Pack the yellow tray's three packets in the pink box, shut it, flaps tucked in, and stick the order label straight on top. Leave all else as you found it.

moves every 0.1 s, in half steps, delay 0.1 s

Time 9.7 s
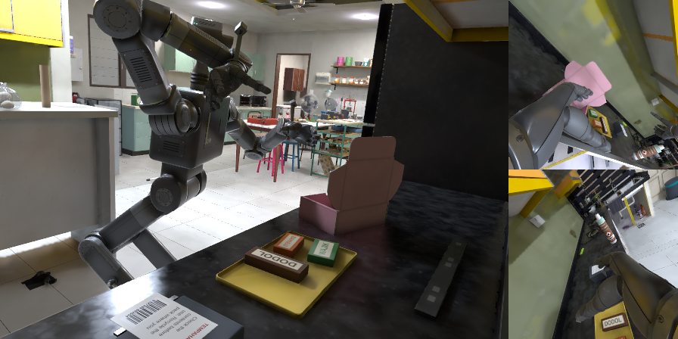C513 R497503434558533425419511442096t515488623i521606624m504606625r487607622l472604602e426465452 L545535551460499408409495540096t515512623i521394624m504394625r487393622l472396602e511572667

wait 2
Li501500500r500511501l500502501
Li502500500m501500500r500542494l502524507
Lm502500500r502564467l506554496
Lr503552448l507561468
Li501500500r502524456l504538454
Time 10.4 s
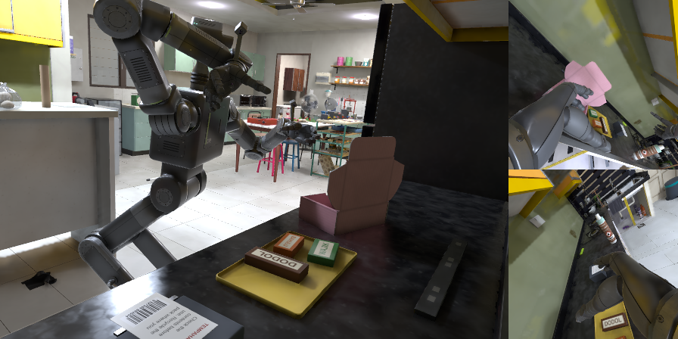C513 R497503434558533425419511442096t515488623i521606624m504606625r487607622l472604602e426465452 L545535551460499408409495540096t515512623i523395624m505394625r488449603l476437606e511572667

Ll502512463
Lr500500495l500500483
Lr500499495l501500494
Lr500499496
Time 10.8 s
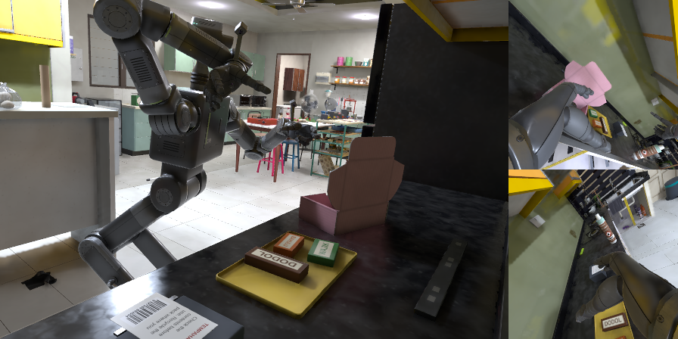C513 R497503434558533425419511442096t515488623i521606624m504606625r487607622l472604602e426465452 L545535551460499408409495540096t515512623i524395624m506394625r490461570l478461561e511572667

Ri501500500r500489501l500498501
Ri502500500m501500500r500458494l502476507
Rm502500500r502436467l506446496
Rm502500500r503449447l507439468
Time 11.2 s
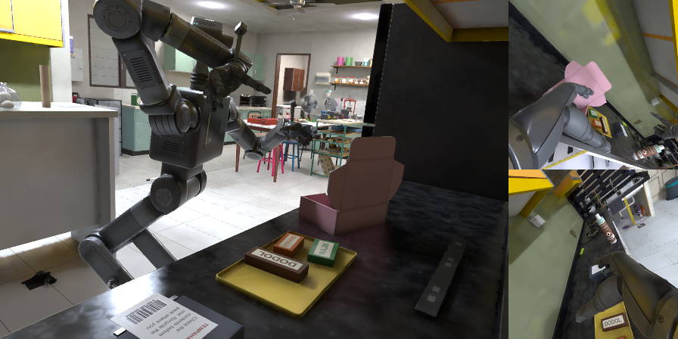C513 R497503434558533425419511442096t515488623i522605624m504606625r487578620l473590608e426465452 L545535551460499408409495540096t515512623i524395624m506394625r490460567l479461559e511572667

Ri501500500r502476456l504462454
Rl502488463
Rl500500483
Rr500501495l501500494
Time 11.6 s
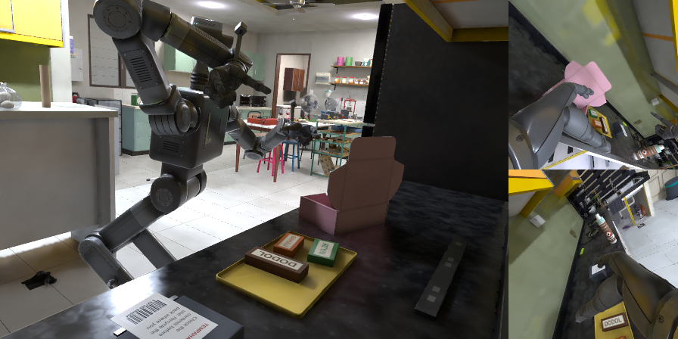C513 R497503434558533425419511442096t515488623i524605624m506606625r490539571l478539563e426465452 L545535551460499408409495540096t515512623i524395624m506394625r490460567l479461559e511572667

Rr500500498 B500500496
Rr500500498 B500501485
Rr500500499 B501502469
B501503454
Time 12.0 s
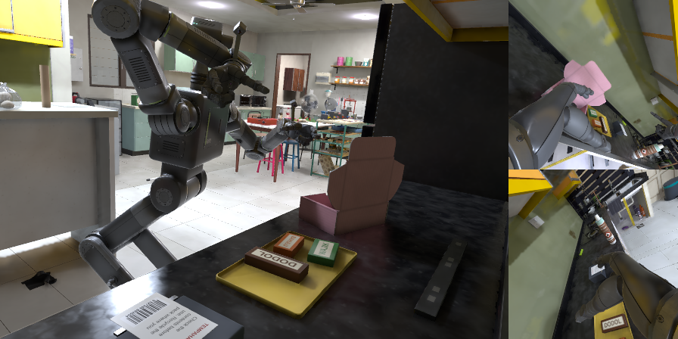C513 R493503433556533424418511444096t515488623i524605624m506606625r490540568l479539560e422465453 L545535549457499410410495543096t515512623i524395624m506394625r490460567l479461559e516572664

R502498501 B501503443
B501504435
L500498500 B501504430
B501504427
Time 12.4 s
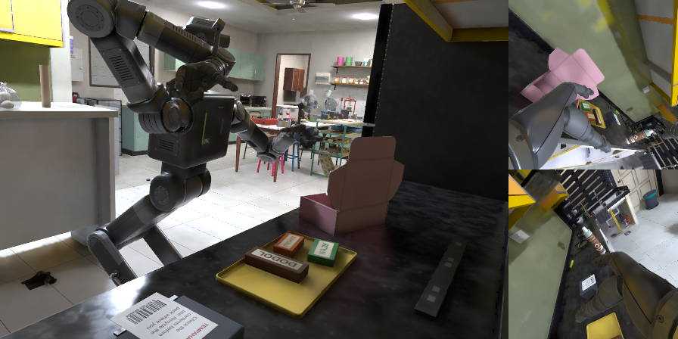C513 R471503428541533415409511460096t515488623i524605624m506606625r490540567l479539559e403465461 L542535533442499419419495558096t515512623i524395624m506394625r490460567l479461559e536572651

B501504429
B501504436
B501504445
B501503456
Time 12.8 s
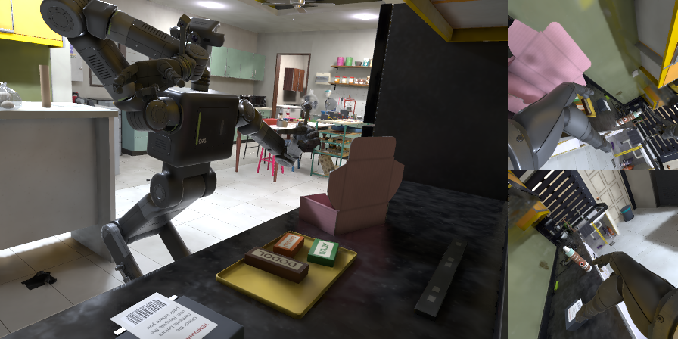C513 R445503428523533408403511479096t515488623i524605624m506606625r490540567l479539559e386465474 L536535516427499432432496573096t515512623i524395624m506394625r490460567l479461559e553572634

B501502470
B501501484
hold
hold
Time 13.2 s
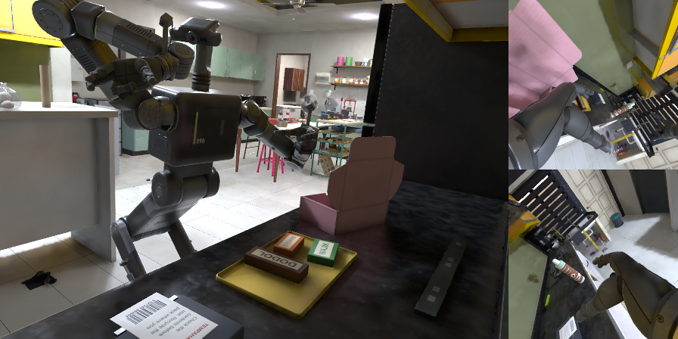C513 R435503429516533407401511487096t515488623i524605624m506606625r490540567l479539559e381465478 L533535510422499438438496578096t515512623i524395624m506394625r490460567l479461559e557572628

hold
hold
R530520480517496461500t500504501i500493501m500496500 L544484515508498491500t500496501i500507501m500504500
R560542461532494420500t500509501i500488501m500491500e473546462 L585468530518498479500t500491501i500512501m500509500
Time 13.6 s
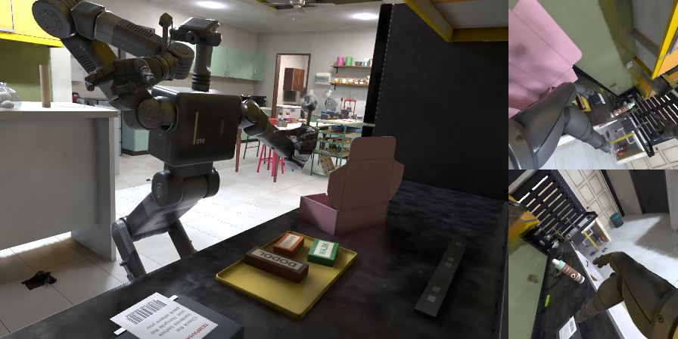C513 R436504429517533407402512486096t515488623i524605624m506606625r490540567l479539559e381466476 L533535510422499438438495578096t515512623i524395624m506394625r490460567l479461559e558571629

R580554450545494395500t500511501i500486501m500488500e461568448 L613458540523496473500t500489501i500514501m500512500
R579552453549496397500t500513500i500488500m500488500 L611460541523498473500t500487500i500512500m500512500
R578550462553498397500t500512500i500489500m500488500 L613462542523498473500t500488500i500509500m500512500
R573550466555500397500t500511500i500496500m500489500 L612464544523498473500t500494500i500504500m500506500
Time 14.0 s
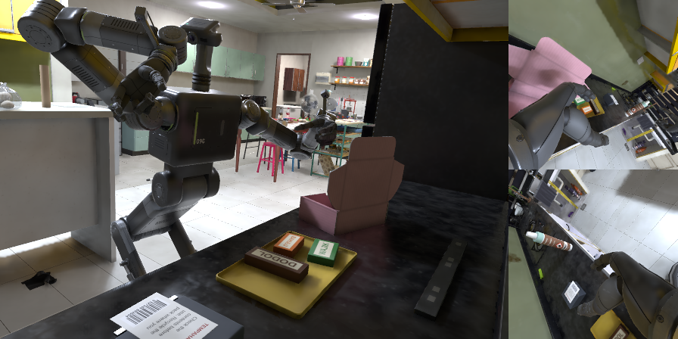C513 R451514420544537418431573496073t515502624i524588626m506592625r490540567l479539559e373482465 L554528518425522438436496576073t515498624i524412626m506408625r490460567l479461559e564557633

R574544471558502401500i500496500m500495500 L610472543523498473500t500494500i500503500m500505500
R574540475559502403500t500501500i500500499m501500500 L613476542521496472500t500495500i500501500m500501500r500500499
R572536479561504404500t500508500i500495500m500497500r500500498l500500499 L613482542523496473500t500486500i500506500m500505500r500500497l500499498
R573534483561504404500t500501500i500499500m500498500r500500499l500501500 L614486543523496473500t500497500i500501500m500502500r500500499l500499500
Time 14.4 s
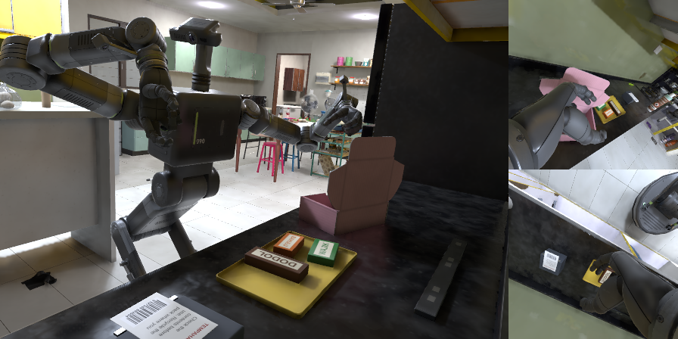C513 R466522415565529430490595530060t515509624i524584625m506586625r490540567l479539559e368508455 L577524526432544441433497575061t515490624i524415626m506414625r490460566l479461559e568549630

R573532488562504407500t500507500i500496501m500496500 L613492542523496471500t500503500l500500501
R573528492562504407500t500497500i500501500m500499500l500500501 L613496540523496471500r500500501
R573526497563504410500 L613500542523496471500t500504500
R574522501565504410500m500501500 L605504539523498473500i500499500
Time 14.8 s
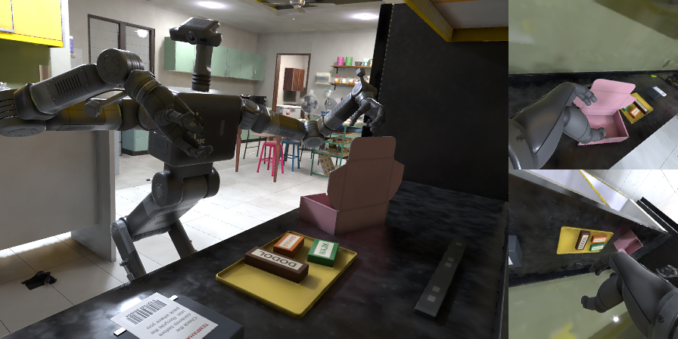C513 R481528412576511436544564563054t515513624i524581626m506582625r490540566l479539559e369536452 L599523534444565448431499573059t515490624i524417626m506416625r490460566l479461560e573542623

R576520511564506412500i500501500 L569504527514498482500
R573518518562506418500 L530502511
R549510517541502446500
L498498499501500498500
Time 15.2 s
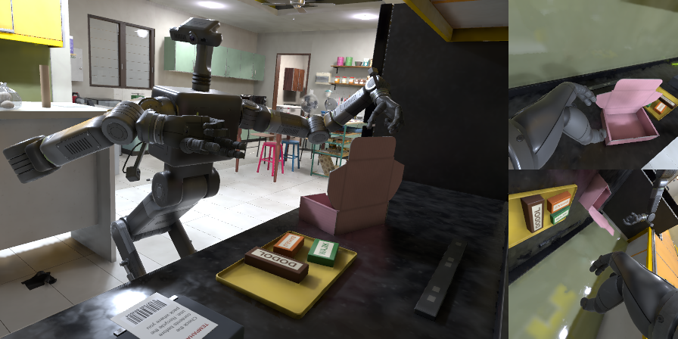C513 R495531414575495434566502575057t515511624i524583626m506583625r490540566l478539560e377561454 L612524538451574453431500572060t515491624i524416626m506416625r490460566l479461560e575539619

R503498503502500494500
hold
L497498501
R499498502
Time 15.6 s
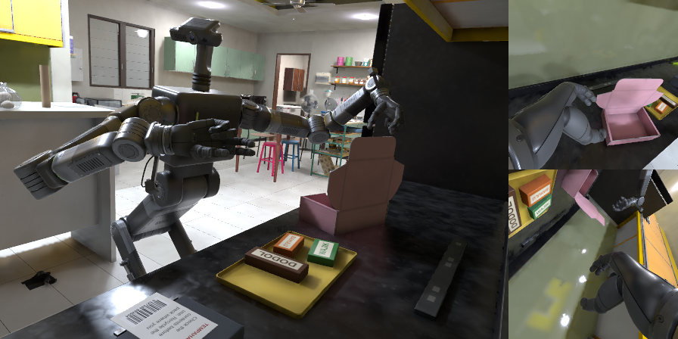C513 R496531414575493434566496575057t515511624i524583626m506583625r490540566l478539560e378562455 L612524538452574454431500572060t515491624i524416626m506416625r490460566l479461560e575539619

hold
hold
L499496502
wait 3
R519512512540494489500
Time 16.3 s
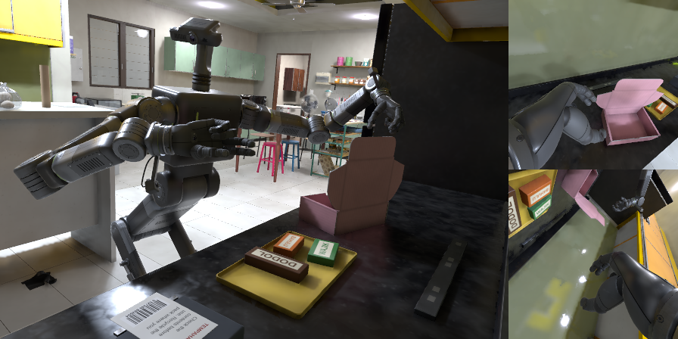C513 R496531414575493434566496575057t515511624i524583626m506583625r490540566l478539560e378562455 L612524538452574454431500572060t515491624i524416626m506416625r490460566l479461560e575539619

R538526523581488478500
R549530523603488473500
R547524518603490473500
R544520510600494471500
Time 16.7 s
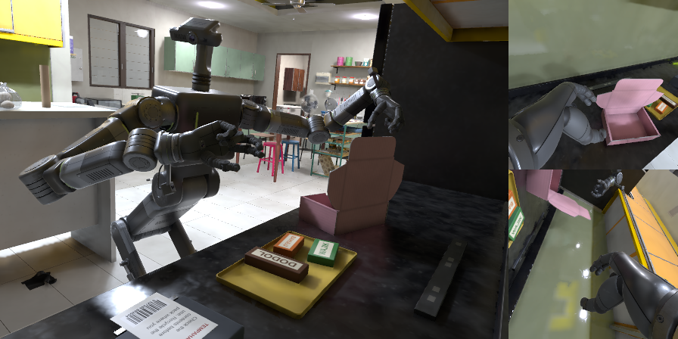C513 R504537418579515441558450565057t515510624i524583626m506583625r490540566l478539560e383566453 L612524538452574454431500572060t515491624i524416626m506416625r490460566l479461560e575539619

R540518502598496470500
R537516494595502471500
R536514487592506472500
R535516480588510473500
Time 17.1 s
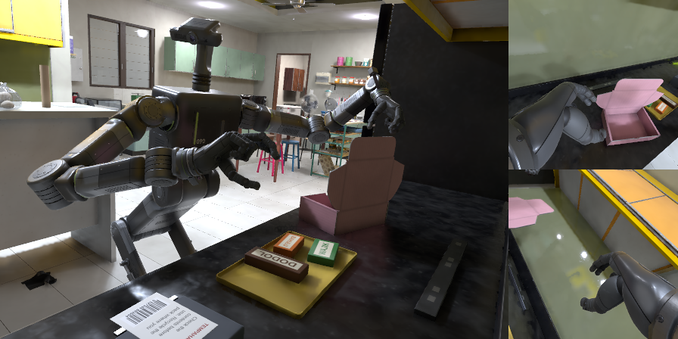C513 R512541418585532458542411518057t515510624i524583626m506583625r490540566l478539560e388566451 L612524538452574454431500572060t515491624i524416626m506416625r490460566l479461560e575539619

R533520475586514472500
R530524471581518474500
R526526470578522477500e545520497
R523530471574526480500e548522499
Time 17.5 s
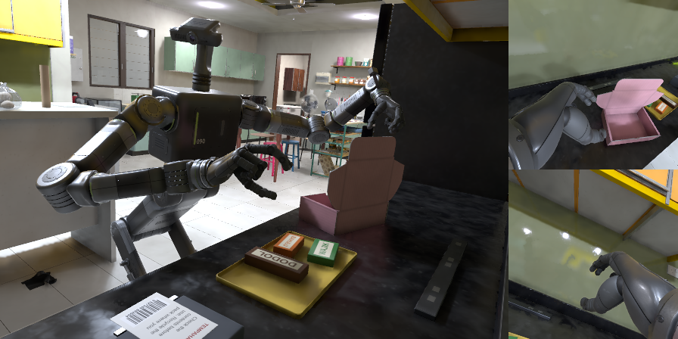C513 R519546413588536469523410462057t515510624i524583626m506583625r490540566l478539560e397570450 L612524538452574454431500572060t515491624i524416626m506416625r490460566l479461560e575539619

R519534471571530481500e555528504
R516542474567532485500
R514544478564534488500
R508546486561538494500
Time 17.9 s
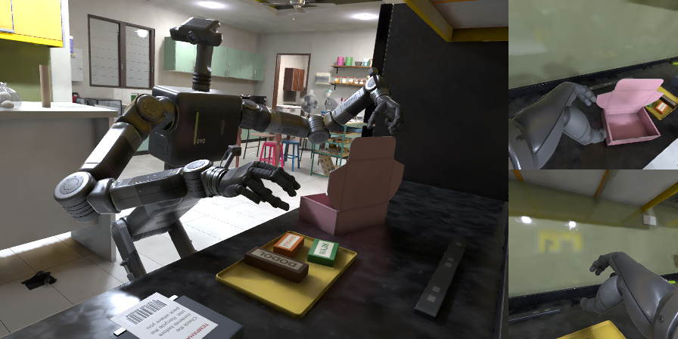C513 R523554408587539470501437422057t515510624i524583626m506583625r490540566l478539560e408576451 L612524538452574454431500572060t515491624i524416626m506416625r490460566l479461560e575539619

R505546493559540499500
R498546504555542504500e574524515
R493546512553542508500
R484542526548542514500
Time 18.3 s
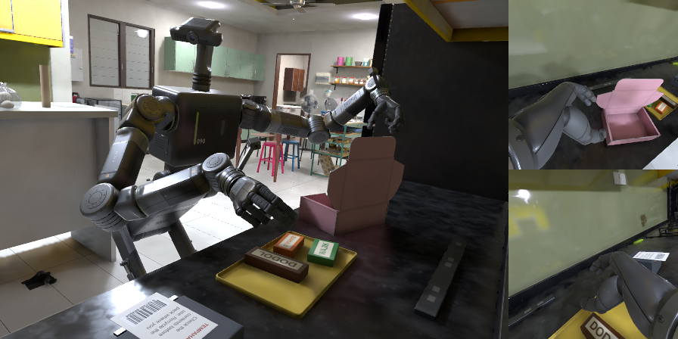C513 R524564407579551465477472407057t515510624i524583626m506583625r490540566l478539560e422581454 L612524538452574454431500572060t515491624i524416626m506416625r490460566l479461560e575539619

R480538537546540520500
R473528547542538525500
R468518549539534526500e571492511
R473508538526524520500e548488505
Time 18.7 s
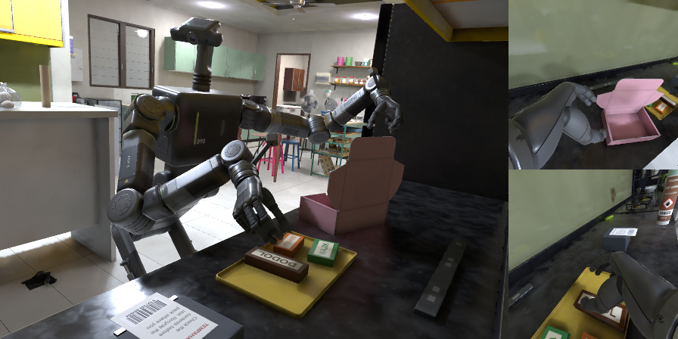C513 R520572415562570465455496411057t515510624i524583626m506583625r490540566l478539560e437583458 L612524538452574454431500572060t515491624i524416626m506416625r490460566l479461560e575539619

R483502519512512512500
hold
hold
hold
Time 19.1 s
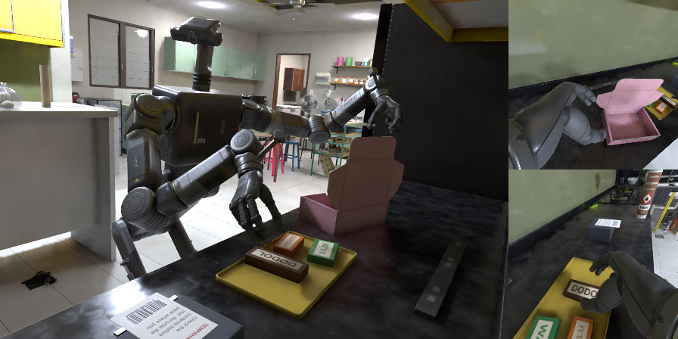C513 R517573419554578467448500415057t515510624i524583626m506583625r490540566l478539560e440582458 L612524538452574454431500572060t515491624i524416626m506416625r490460566l479461560e574539619

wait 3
R496498500
R494496499
hold
hold
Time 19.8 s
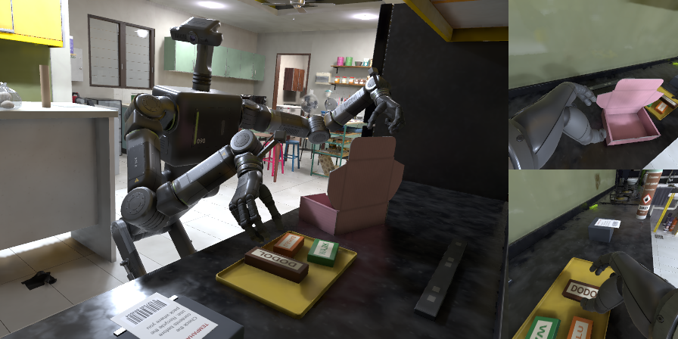C513 R516572419554578467448500415057t515510624i524583626m506583625r490540566l478539560e439582458 L612524538452574454431500572060t515491624i524416626m506416625r490460566l479461560e574539619

hold
R516534487508500512500i500501500
R533568479515502522500
R529582482512502518500
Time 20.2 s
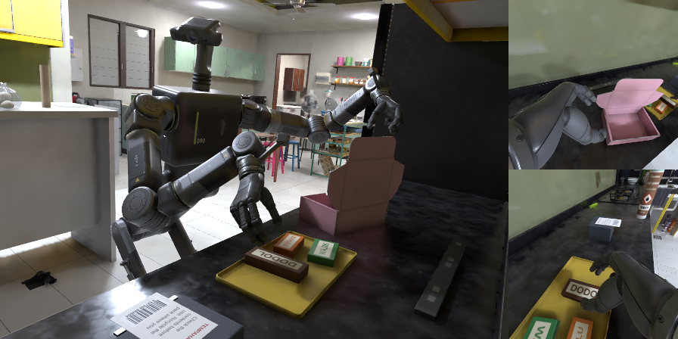C513 R519579417548583470448500415058t515510624i524583626m506583625r490540566l478539560e442581458 L612524538452574454431500572060t515491624i524416626m506416625r490460566l479461560e574539619

R514568493505500509500t500503500i500497500m500497500
R501542498t500505500i500495500m500495500
R496516500m500495500
R496502500t500504500i500495500m500495500
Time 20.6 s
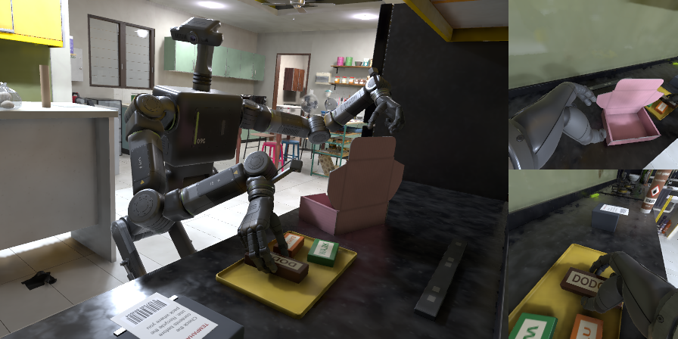C513 R521589416545585472448500415050t515514624i524579626m506579625r490540566l478539560e443583461 L612524538452574454431500572060t515491624i524416626m506416625r490460566l479461560e574539619

Rt500504500i500495500m500495500
Rt500504500i500495500m500495500
Rt500501500i500499500m500499500
Rt500506499i500498499m500498499r500501499l500500499
R497474501t500510498i500496499m500496498r500500497l501500497e505488489
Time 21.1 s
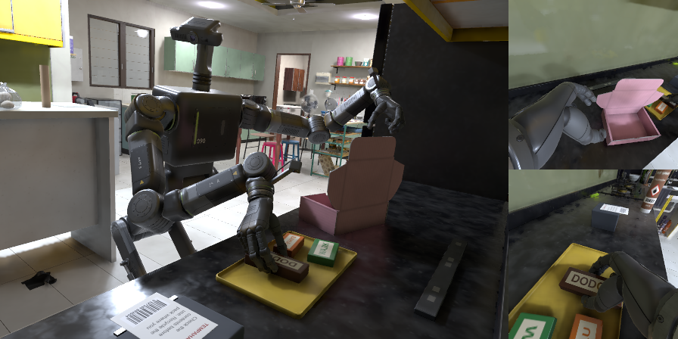C513 R521589416545585472448500415046t515515625i524576626m506576626r490540566l478539560e442584461 L612524538452574454431500572060t515491624i524416626m506416625r490460566l479461560e574539619

R498432504t500512498i499495499m500495498e520472478
R502406520501492498500t501511499r500500497l501501497e527466479
R508414553501478498500t501512499i499494500m500493499r500500497l501501497e523478488 L496496500
R513438582500468500500e515492500
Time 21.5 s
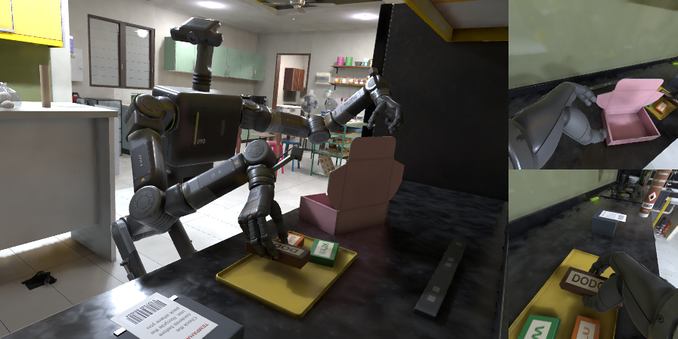C513 R522577418546585474450500413044t515517624i523576625m506576625r490540563l479540556e446579457 L612524538452574454431500572060t515491624i524416626m506416625r490460566l479461560e575539619

R515462598500462500500r500500497l500500498e510504507
R517472603500460500500e510506513
R518478604500460500500t502512498i500494499r500501497l500500498e506498501
R518478604501460498500e500470474
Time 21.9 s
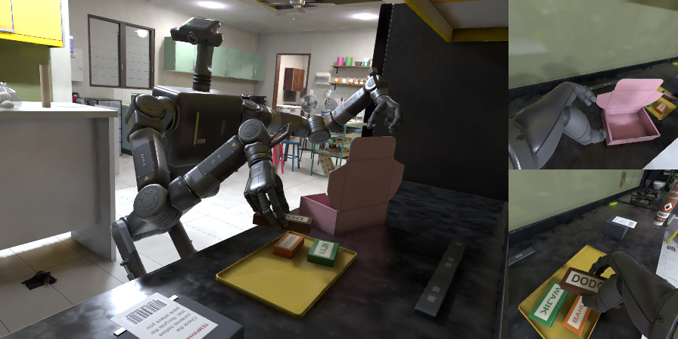C513 R526569437551585486474500404044t515516624i523575626m506576626r490540559l479540554e448579459 L612524538452574454431500572060t515491624i524416626m506416625r490460566l479461560e575539619

R518480604501460498500e503462468
R519480602502460501500r500501498l500501499e515472485
R524480602502460501500e532488507
R534480602500460500500e542494518
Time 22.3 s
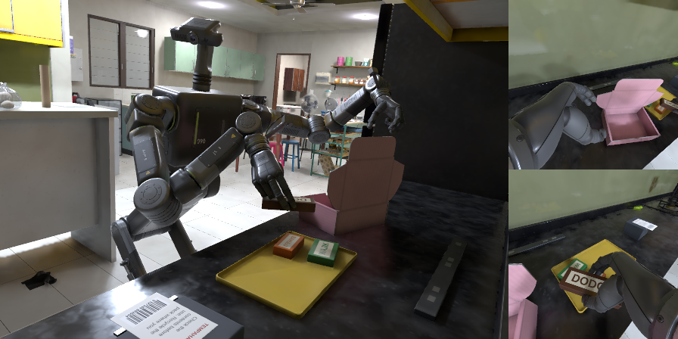C513 R530566458553585500500500400044t515516624i524575626m507575626r490541557l478541552e450574456 L612524538452574454431500572060t515491624i524416626m506416625r490460566l479461560e575539619

R549484598501460498500r499501499l500501499e549494523
R566488589501462498500e554488526
R579494580500466500500e554466510
R588498568500470500500e553442494
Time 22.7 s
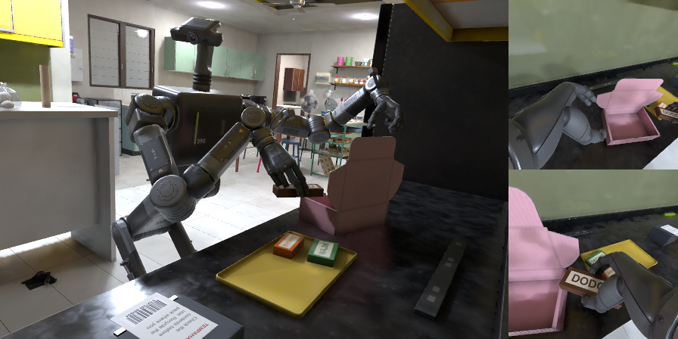C513 R541564477551585514526500403044t515516624i524575626m507575626r490542556l478542551e461571459 L612524538452574454431500572060t515491624i524416626m506416625r490460566l479461560e575539619

R594500560501474498500e552430490
R597502553503476499500e555444509
R600502552503478499500e559462530
R596502550501478498500e558476542
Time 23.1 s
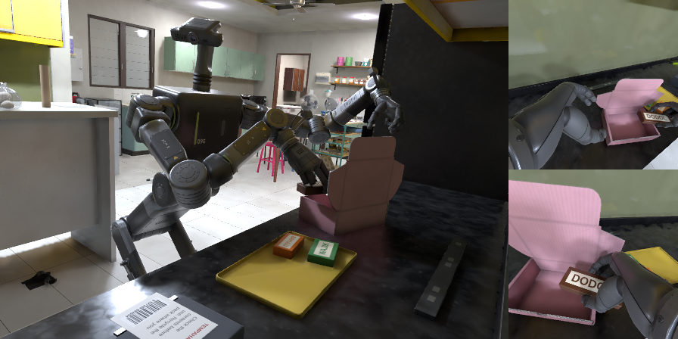C513 R561565489548585523543501409044t515516624i524575626m507575626r490542556l478542551e471560460 L612524538452574454431500572060t515491624i524416626m506416625r490460566l479461560e575539619

R592502550499478497500e555480545
R573502538501482498500e542482538
R543498521501490498500
R517498507
